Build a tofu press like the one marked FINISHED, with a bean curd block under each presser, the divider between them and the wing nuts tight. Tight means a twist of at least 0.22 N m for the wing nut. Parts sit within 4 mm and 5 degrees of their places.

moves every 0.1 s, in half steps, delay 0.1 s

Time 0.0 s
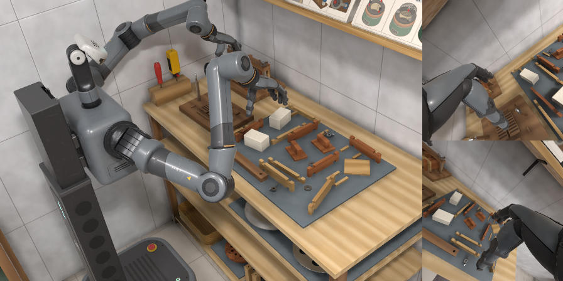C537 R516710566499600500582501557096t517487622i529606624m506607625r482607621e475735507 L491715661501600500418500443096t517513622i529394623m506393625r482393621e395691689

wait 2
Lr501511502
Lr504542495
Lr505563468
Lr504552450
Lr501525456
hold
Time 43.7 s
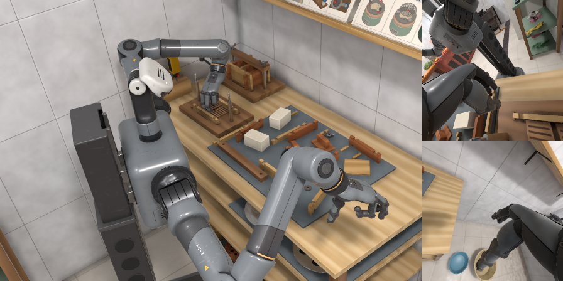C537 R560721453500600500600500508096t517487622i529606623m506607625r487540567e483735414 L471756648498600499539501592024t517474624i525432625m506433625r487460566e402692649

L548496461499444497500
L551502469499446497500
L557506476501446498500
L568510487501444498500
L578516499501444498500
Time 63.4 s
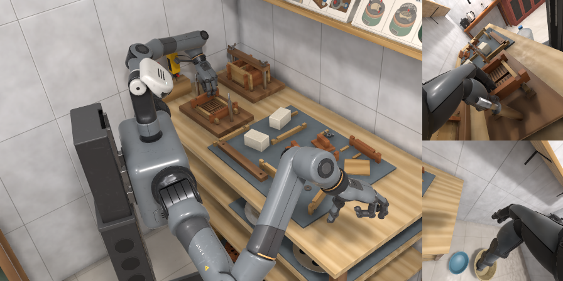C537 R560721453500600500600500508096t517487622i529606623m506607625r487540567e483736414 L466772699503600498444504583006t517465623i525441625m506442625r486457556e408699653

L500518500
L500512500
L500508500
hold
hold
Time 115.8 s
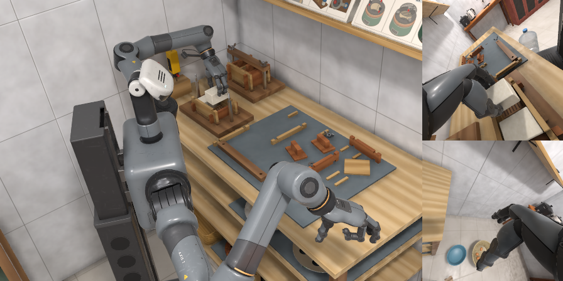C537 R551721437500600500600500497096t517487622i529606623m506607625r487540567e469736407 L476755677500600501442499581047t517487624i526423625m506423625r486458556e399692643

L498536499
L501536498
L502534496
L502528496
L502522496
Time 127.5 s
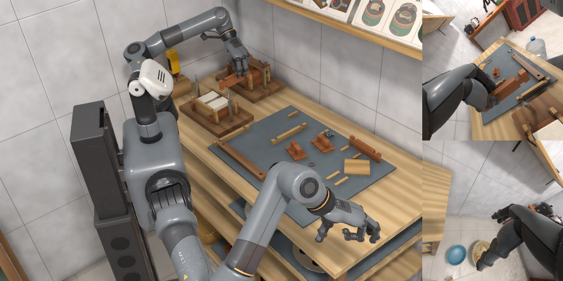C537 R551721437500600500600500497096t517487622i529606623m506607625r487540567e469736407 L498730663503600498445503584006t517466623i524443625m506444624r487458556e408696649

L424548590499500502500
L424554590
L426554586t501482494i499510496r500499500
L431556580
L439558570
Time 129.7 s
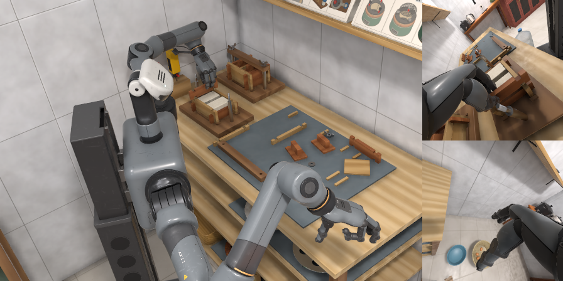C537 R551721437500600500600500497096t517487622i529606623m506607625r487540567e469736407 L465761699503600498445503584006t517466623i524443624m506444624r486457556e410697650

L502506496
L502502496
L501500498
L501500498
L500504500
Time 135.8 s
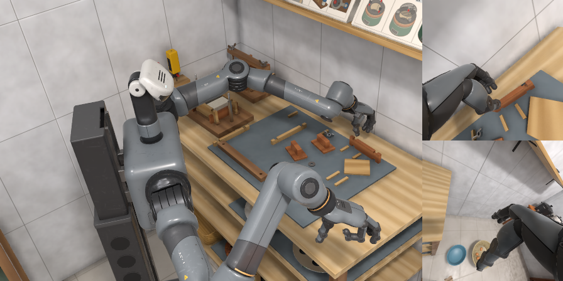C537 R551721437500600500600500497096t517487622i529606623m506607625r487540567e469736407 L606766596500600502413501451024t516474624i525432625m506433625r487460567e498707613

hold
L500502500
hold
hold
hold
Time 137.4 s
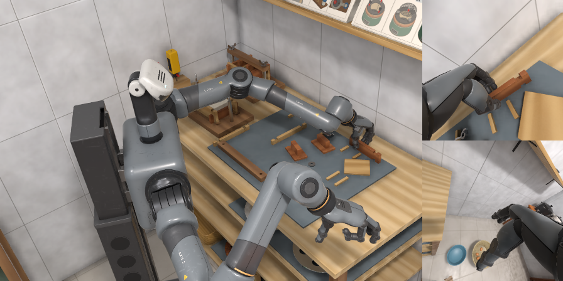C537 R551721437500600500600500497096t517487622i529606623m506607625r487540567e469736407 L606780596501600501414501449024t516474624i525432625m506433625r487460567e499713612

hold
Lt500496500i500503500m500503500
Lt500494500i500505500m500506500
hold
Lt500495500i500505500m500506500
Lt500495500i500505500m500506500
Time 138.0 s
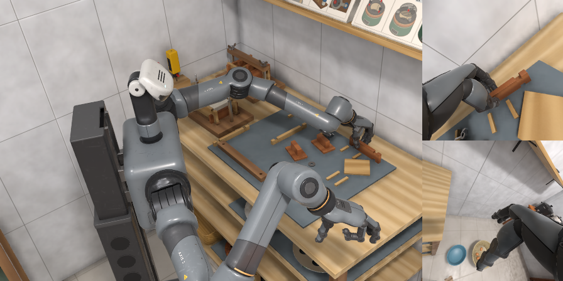C537 R551721437500600500600500497096t517487622i529606623m506607625r487540567e469736407 L606780596501600501414501449014t516468624i525437625m506438625r487460567e499713612

Lt500495500i500505500m500506500
Lt501500500i499505500m500501499
Lt501497499i500501500m500503499
Lt501489496i500504498m500506497r500500499
Lt502481494i500506497m500509496r500500497
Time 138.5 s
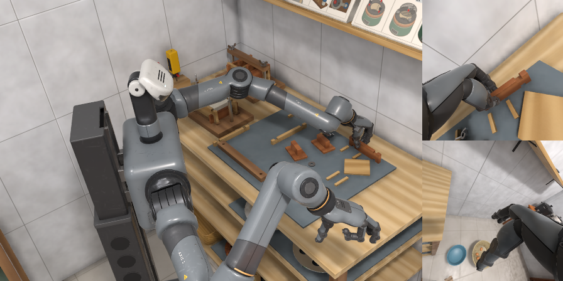C537 R551721437500600500600500497096t517487622i529606623m506607625r487540567e469736407 L606780596501600501414501449009t517467624i525441625m506441625r487460567e499713612

Lt502478492i499509496m500510495
L500494500i499510496r500500497
L500486500t502480493r500500497
L500476500r500500497
L499470502r500500497
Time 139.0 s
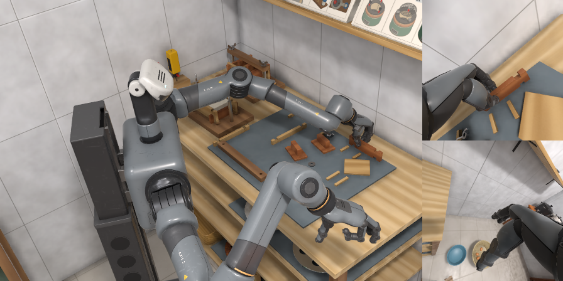C537 R551721437500600500600500497096t517487622i529606623m506607625r487540567e469736407 L606778596501600501414501449006t517465624i525441624m506442625r487460562e499712612

L499472502
L500478500r500499497
L500486500
hold
Lr500499498
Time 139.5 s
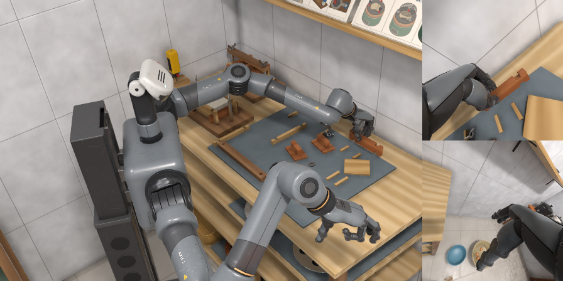C537 R551721437500600500600500497096t517487622i529606623m506607625r487540567e469736407 L606772596501600501414501449006t517465624i525441624m506442625r487459558e498710613

L500500500
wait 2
L490498509500496500500
L479496520500490500500
L462492541500482500500
L446490558500476500500e468470552
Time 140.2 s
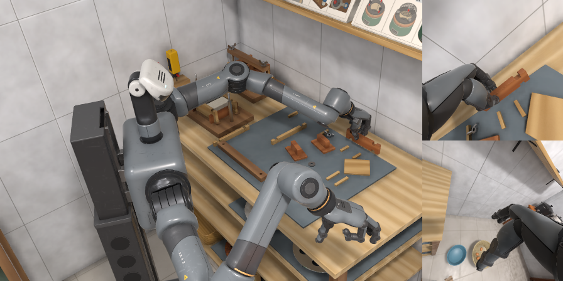C537 R551721437500600500600500497096t517487622i529606623m506607625r487540567e469736407 L603772599501600501417501445006t517465624i525441624m506442625r487458556e497709615

L430486575500470500500
L420484584500464500500
L416484589501462503500
L416484589501462503500e443474555
L416484589499462502500e441474549
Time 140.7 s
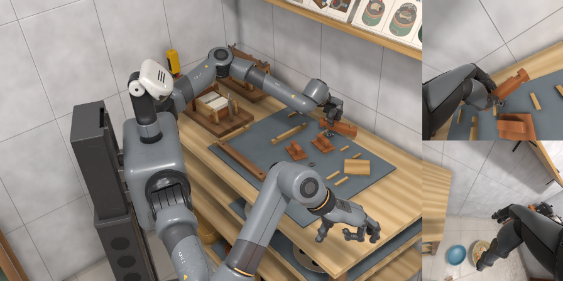C537 R551721437500600500600500497096t517487622i529606623m506607625r487540567e469736407 L583768621501600502438502422006t517465624i525441624m506442625r487458556e485702632

L416484589499460502500e441480545
L416484591501460503500e440486542
L418484590501462503500e439488538
L416484589499462502500e439490533
L416484589499462502500e436492530
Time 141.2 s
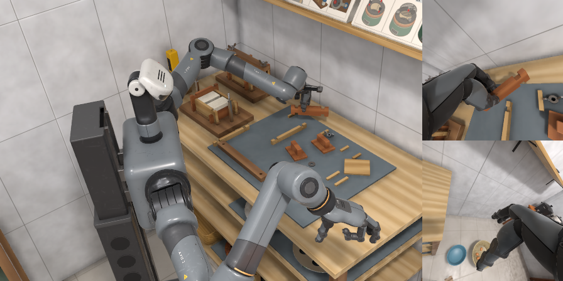C537 R551721437500600500600500497096t517487622i529606623m506607625r487540567e469735407 L559764644500600502470502405006t517465624i525441624m506442625r487458556e468696644

L416484589501462503500e437494526
L416484589501460503500e439496523
L416484591501460503500e440496519
L414484584499462502500
L409480569500464500500
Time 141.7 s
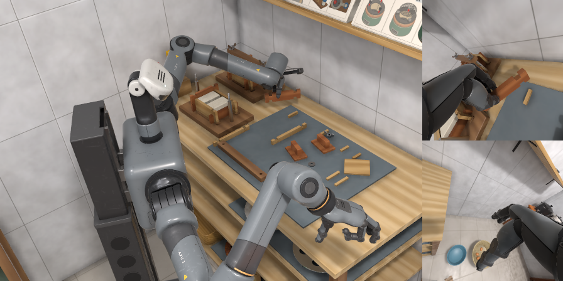C537 R551721437500600500600500497096t517487622i529606623m506607625r487540567e469736407 L536760668498600501506502400006t517465624i525441624m506442625r487458556e450695651

L404476551502466501500t501481493r500499500
L395472529501468503500
L390470509499470502500
L387466497499472502500
L385466490499474502500
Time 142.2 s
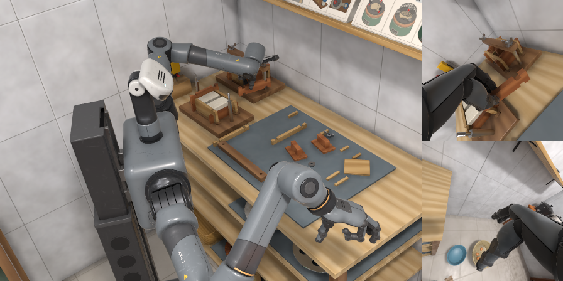C537 R551721437500600500600500497096t517487622i529606623m506607625r487540567e469736407 L508753677498600501536501407006t516465623i525441624m506442625r486457556e429695653

L388472484501476503500
L395480481501476503500e418520484
L414502474499482502500
L436524467497488501500
L459540468499492502500
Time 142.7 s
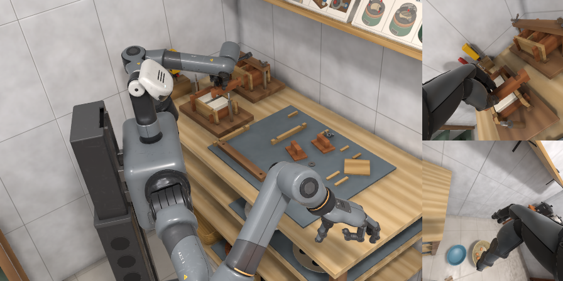C537 R551721437500600500600500497096t517487622i529606623m506607625r487540567e469736407 L480749671498600501554502416006t516465623i525441624m506442625r486457556e406699649

L480546475
L493538486
L498524495
L500510500
L500504500
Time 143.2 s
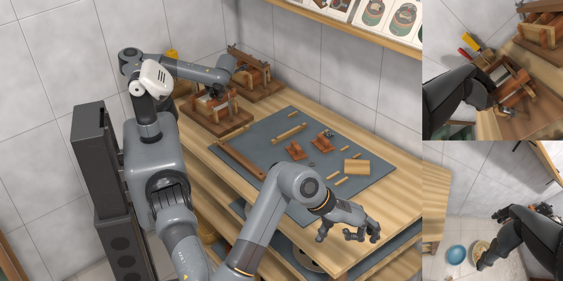C537 R551721437500600500600500497096t517487622i529606623m506607625r487540567e469736407 L476758667497600501556502417006t516465623i525441624m506442625r486457556e402699647

hold
hold
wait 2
L503502499
L503504499
L503508497
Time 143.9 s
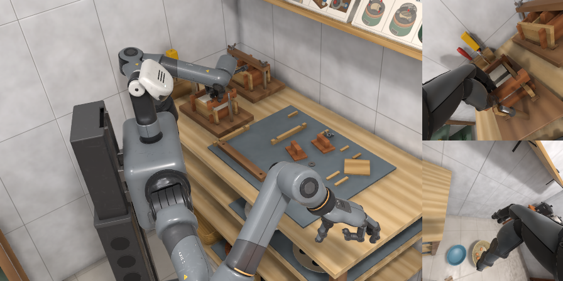C537 R551721437500600500600500497096t517487622i529606623m506607625r487540567e469736407 L477759667497600501555502417006t516465623i525441624m506442625r486457556e402699647

L503512497
L501514498
L500512500
L499510502
L497506503
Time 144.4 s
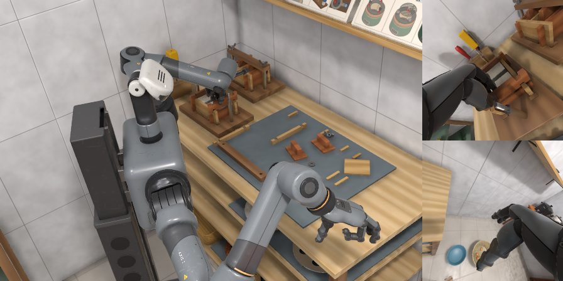C537 R551721437500600500600500497096t517487622i529606623m506607625r487540567e469736407 L477762666497600501555502417006t516465623i525441624m506442625r486457556e403699648

L497504503
L498502504
hold
L500502500
L501506498
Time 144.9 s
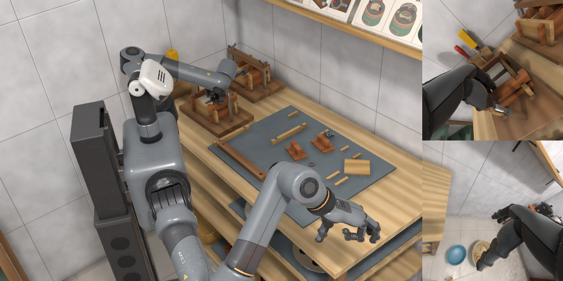C537 R551721437500600500600500497096t517487622i529606623m506607625r487540567e469736407 L477763667497600501556502417006t516465623i525441624m506442625r486457556e403699648

L501508498
L500510500
L500510500
hold
L500502500
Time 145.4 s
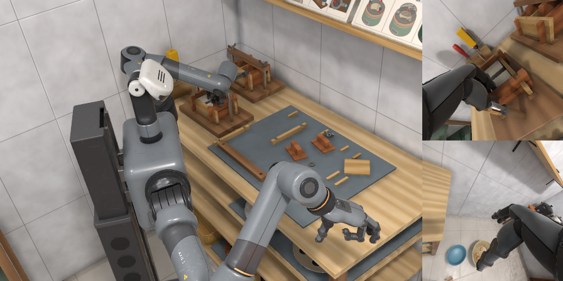C537 R551721437500600500600500497096t517487622i529606623m506607625r487540567e469736407 L477765667497600501556502417006t516465623i525441624m506442625r486457556e404698648

L498502499
hold
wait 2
Lt501490497i500505498m500505498
Lt501500500i500501500m500501500
Lt500501500i500499500m500499500
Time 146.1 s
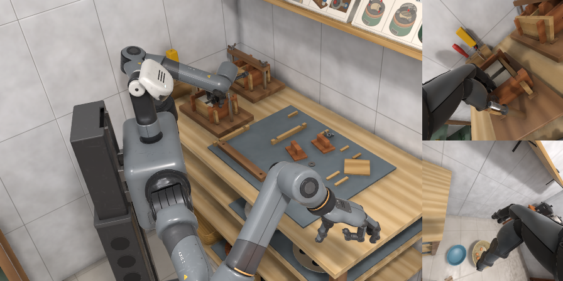C537 R551721437500600500600500497096t517487622i529606623m506607625r487540567e469736407 L477766667497600501556502417007t516465624i525441624m506442625r486457556e404698648

Lt500501500i500498500m500498500
Lt500501500i500498500m500498500
Lt500502500i500497500m500497500
Lt500505499i500496500m500495499r500501504
Lt500504499i500497500r500503506
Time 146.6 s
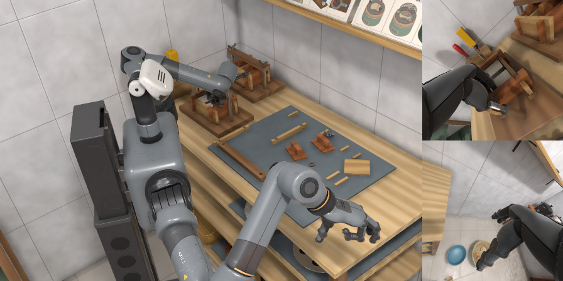C537 R551721437500600500600500497096t517487622i529606623m506607625r487540567e469736407 L477766667497600501556502417013t516468624i525438624m506438625r486457556e404698648

Lt500502500m500498500r500503507
Lr500501506
L500498500r500500504
L500492500
L503476499r500500501
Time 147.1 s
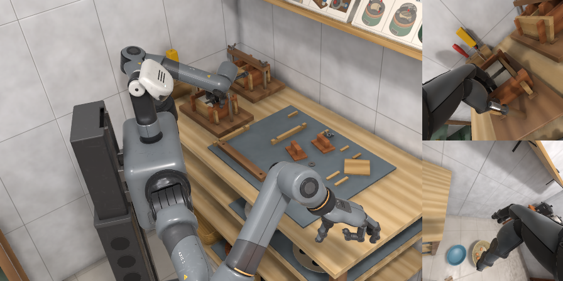C537 R551721437500600500600500497096t517487622i529606623m506607625r487540567e469736407 L477765667497600501556502417019t516471624i525435624m506435625r487460565e404698648

L505458498500504500500r500500501e494510500
L514436497500514500500
L525416493500526500500
L537404489500538500500
L547398485500548500500
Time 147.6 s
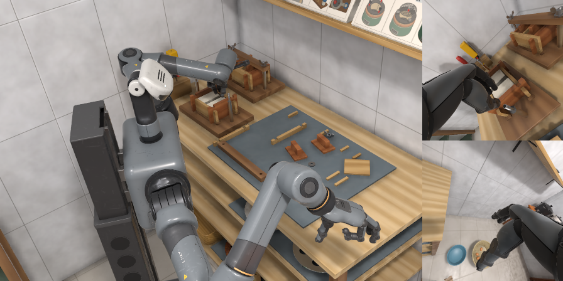C537 R551721437500600500600500497096t517487622i529606623m506607625r487540567e469736407 L481749666498600501543502410019t516471624i525435624m506435625r487460567e402700648

L552396482498554499500
L552396482498556499500
L552398482498556499500e522498509
L551406480498556499500e529496509
L548424472500558500500e521494506
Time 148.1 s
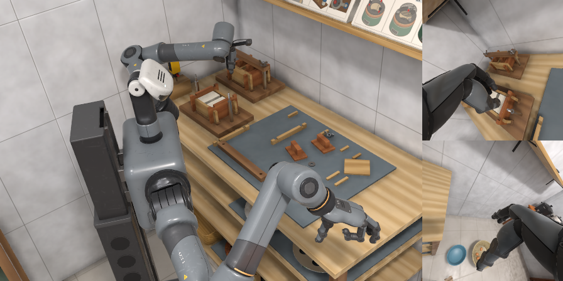C537 R551721437500600500600500497096t517487622i529606623m506607625r487540567e469736407 L495721661499600501493501400019t516471624i525435624m506435625r487460567e406699649

L542450465500558500500e514496503
L537470457498556499500
L533488451498556499500
L532500448498556499500
L531502446496556498500
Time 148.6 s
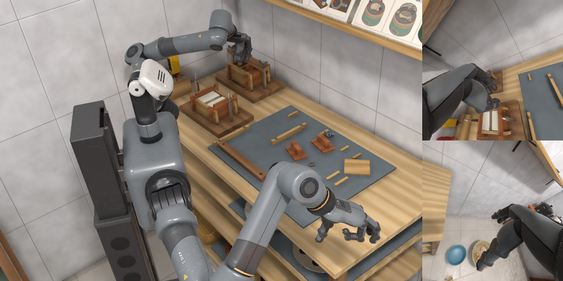C537 R551721437500600500600500497096t517487622i529606623m506607625r487540567e469736407 L506711650499600501442500418019t516471624i525435624m506435625r487460567e410697650

L531502446496558498500
L531502446498558499500
L529506445498556499500
L528508447496556498500
L525510450496552498500
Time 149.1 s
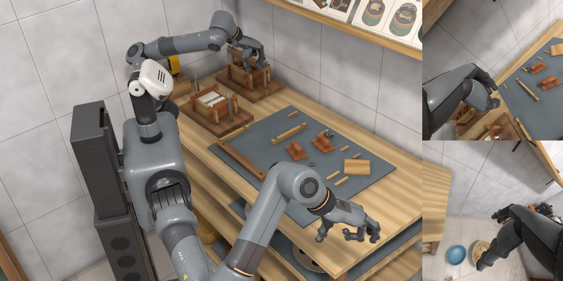C537 R551721437500600500600500497096t517487622i529606623m506607625r487540567e469736407 L515711635499600501408500460019t516471624i525435624m506435625r487460567e411697650

L521512454498546499500
L515512463498538499500
L510508476498524499500
L505504487497512501500
hold
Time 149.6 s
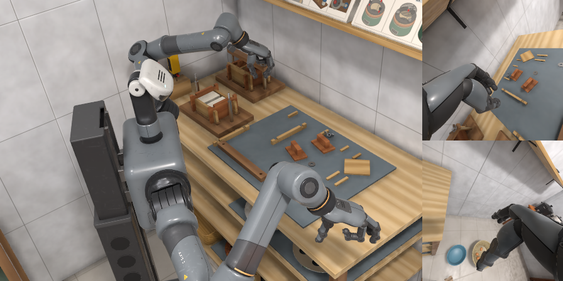C537 R551721437500600500600500497096t517487622i529606623m506607625r487540567e469736407 L519713625500600500400500494019t516471624i525435624m506435625r487460567e414696651

L500502500
hold
hold
hold
B500500503
B500500511
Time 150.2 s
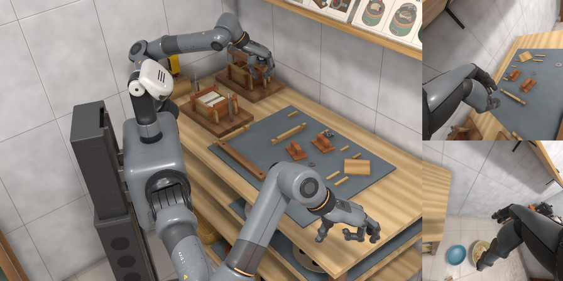C537 R551721437500600500600500497096t517487622i529606623m506607625r487540567e469736407 L520714625500600499400500495019t516471624i525435624m506435625r487460567e414695651

B500500524
R501500503 B500500538
L498500504 B500500549
R500498504 B500500557
L497500503 B500500564
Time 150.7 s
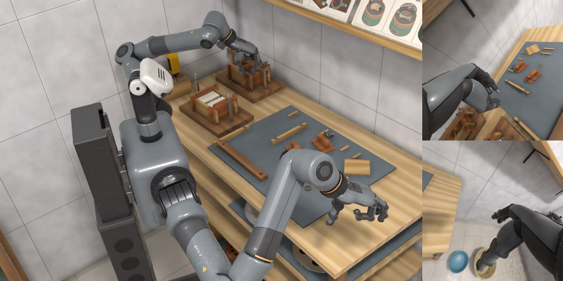C537 R561721454500600500600500509096t517487622i529606623m506607625r487540567e481736413 L506714637500600499402499482019t516471624i525435624m506435625r487460567e401695650

B500500570
B500500575
R499500502 B500500577
B500500577
B500500575
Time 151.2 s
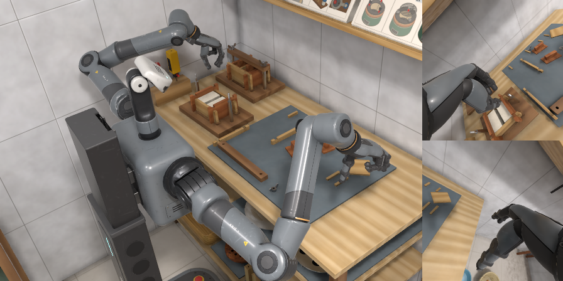C537 R575721496500600500593500536096t517487622i529606623m506607625r487540567e509735433 L473714656500600499410499456019t516471624i525435624m506435625r487460567e369696640

B500500571
B499500564
B499500556
B500500547
R502500496 L503498499 B501500536
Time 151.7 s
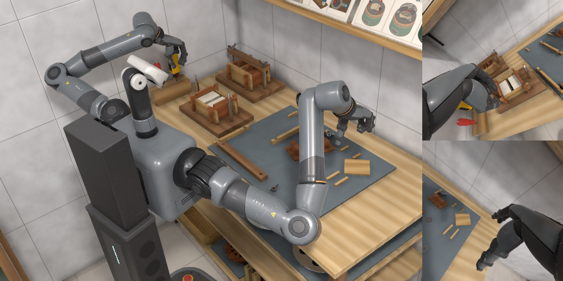C537 R578721535500600500582500558096t517487622i529606623m506607625r487540567e530735459 L439714665500600499424500436019t516471624i525435624m506435625r487460567e341696624

B500500524
B500500512
R500500496 L503500499
hold
L500500500
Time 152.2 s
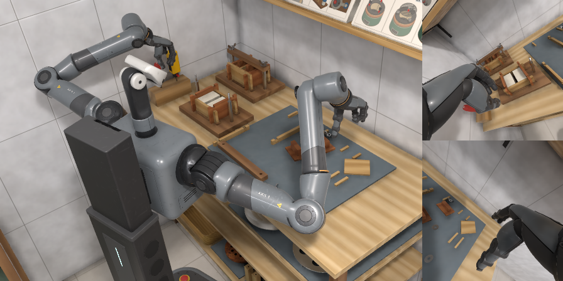C537 R577721544500600500578500563096t517487622i529606623m506607625r487540567e535735469 L431714667500600499428500431019t516471624i525435624m506435625r487460567e334695617

hold
hold
R494506510500494500500t500503501i500497501m500497500e497490492
R488514523500488500500t500508502i499492501m500491500e493484484
R479526546500478500500t500512502i499489501m500488500e499488493
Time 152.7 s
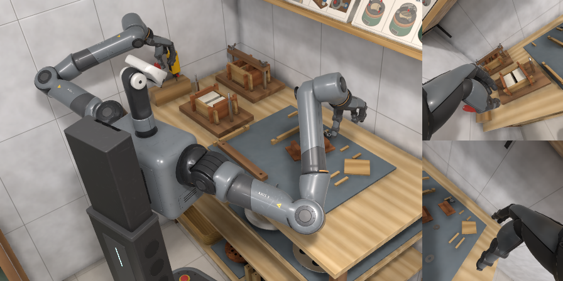C537 R576722546500600500576500565096t517488622i529604624m506605625r487540567e534735468 L431714667500600499428500431019t516471624i525435624m506435625r487460567e334695617

R468536567500466500500t500510501i499488500m500488500
R461546586500456500500t500511500i499489500m500488500
R455554596500452500500t500509500i499489500m500488500e517514533
R452556601500450500500t500510500i499488500m500488500e521518543
R451556603503448499500t500511500i499489500m500488500e522520552
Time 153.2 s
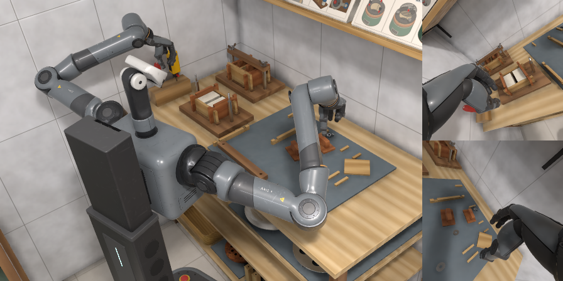C537 R566734566500600499548501588064t517505624i527585625m506586625r487540567e537734471 L431714667500600499428500431019t516471624i525435624m506435625r487460567e334695618

R451558603503448499500t500510500i499488500m500488500
R451558603500448500500t500509500i499488500m500488500
R451558603500448500500t500509500i499494500m500495500
R451558603502448501500t500510500i500495500m500495500
R451558603502448501500t500503499i500496499m500497499
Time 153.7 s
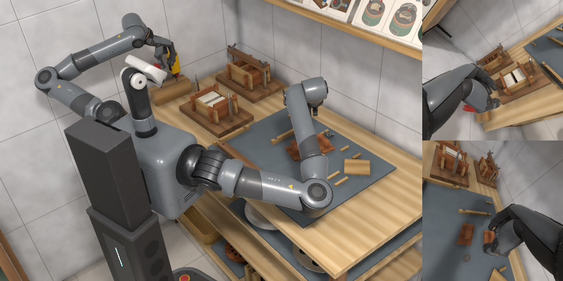C537 R552750594500600498501502600034t517520624i526570625m506571625r487540567e543739488 L431714667500600499428500431019t516471624i525435624m506435625r487460567e334695617

R450558603502448501500t501514496i499490498m500490497r500500498
R451558599501450498500t500503500i500499500m500499500r500500499
R455558594501452498500t500511498i500497499m500497499r500500499
R462554577503462499500t499496502i500505501m500504502r500500501
R470550557502472501500
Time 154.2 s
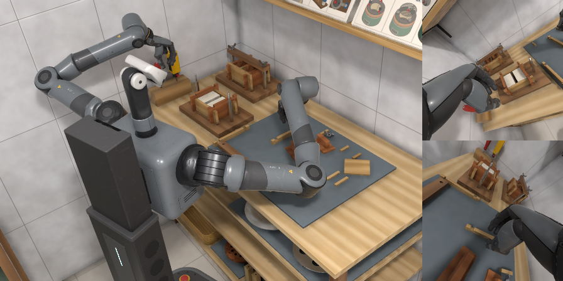C537 R540765620500600498456502590017t517531622i525564624m506565623r487540566e543745515 L431714667500600499428500431019t516471624i525435624m506435625r487460567e334695617

R485538533500482500500
R495522513t500498500m500501500
R498510504503498499500
R498504499
hold
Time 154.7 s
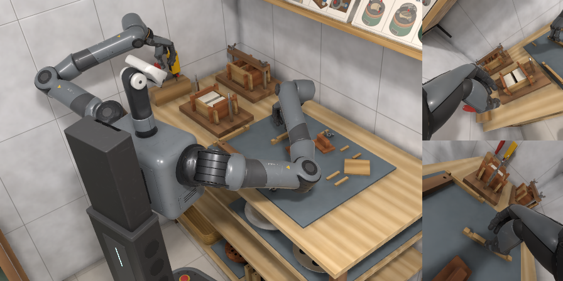C537 R536772626500600499447501585025t517526624i525568625m506568625r487540567e540748523 L431714667500600499428500431019t516471624i525435624m506435625r487460567e334695617

R500500500
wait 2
R500506500
R501516498
R501530498499500502500
R501538498
